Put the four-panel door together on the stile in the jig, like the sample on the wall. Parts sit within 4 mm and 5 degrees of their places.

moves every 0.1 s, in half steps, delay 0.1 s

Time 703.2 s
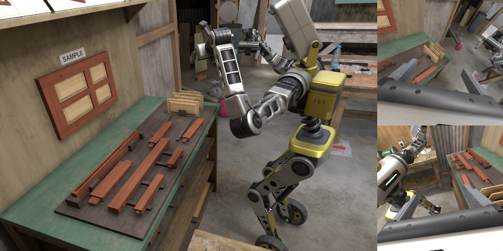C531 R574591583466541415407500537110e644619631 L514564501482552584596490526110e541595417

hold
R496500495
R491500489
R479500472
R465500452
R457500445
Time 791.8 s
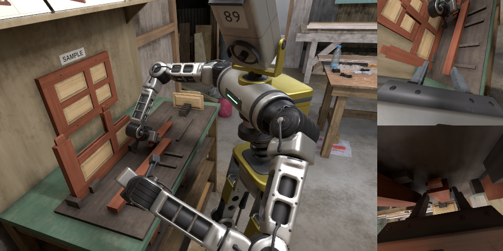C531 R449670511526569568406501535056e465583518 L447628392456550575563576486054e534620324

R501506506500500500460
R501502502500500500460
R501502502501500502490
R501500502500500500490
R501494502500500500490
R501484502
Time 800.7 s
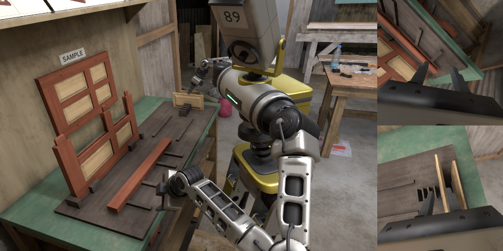C531 R495644601450585518534500594030e576581545 L468649391450577539500545411054e544617317

R502502505
hold
hold
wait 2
R496508500
R490518502
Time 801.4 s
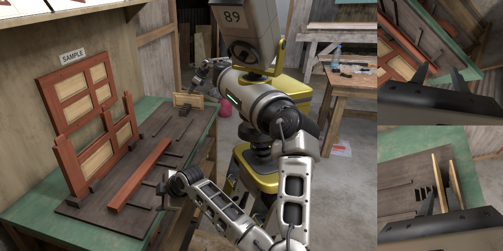C531 R495644602450585518534500594030e576582545 L468649391450577539500545411054e544617317

R483532506
R477542508
R475542507502500499500
R479538507
R485526505e482518508
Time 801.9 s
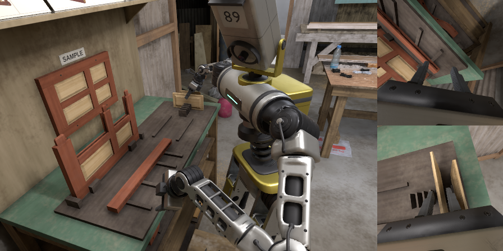C531 R490654603450585518534499594030e571585548 L468649391450577539500545411054e544617317

R491516504500500500470
hold
hold
R500500500
R500498500
R500492500
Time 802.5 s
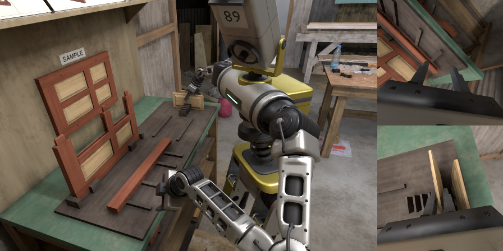C531 R488657604450585518534499594016e568588550 L468649391450577539500545411054e544617318

R499480498
R499462498
R498448496
R493448485496496502500
R485454467494490501500e507488497
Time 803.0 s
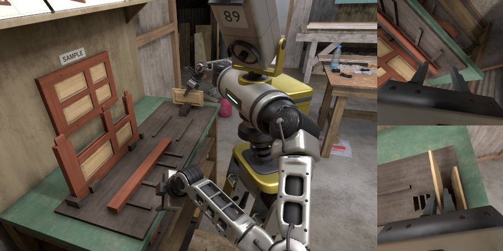C531 R488648603450585518533500594016e569584549 L468649391450577539500545411054e544617318

R467466434488480503500e504496498
R454476404485474505500e500502500
R447478388484468503500e496504502
R444478378484466503500
R443476375484464503500
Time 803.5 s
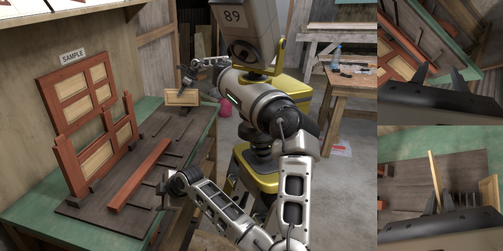C531 R477640581447584496512511599016e570582549 L468649391449577539500545411054e544617318

R445472375486464504500
R446466377488466503500e470500516
R447464379490468502500e458504519
R447462379493466503500e448500521
R450460380493466503500e442494522
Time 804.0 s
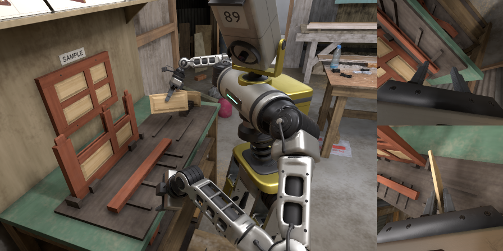C531 R462632547450581470479522595015e562582553 L468649391450577539500545411054e544617318

R450458382495468502500e433498522
R451456384497468503500e419498520
R451452384499468503500e409494517
R452450386499470503500e400490513
R452450386500470504500e394492504
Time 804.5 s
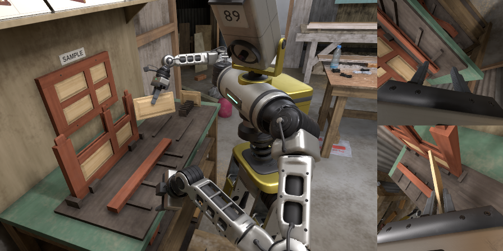C531 R447618511461579453448524582015e536580560 L468650391450577539500545411054e544617318

R451450388502470505500
R450446391504470505500
R452448390504470505500
R448446392505472506500
R447444394506472508500
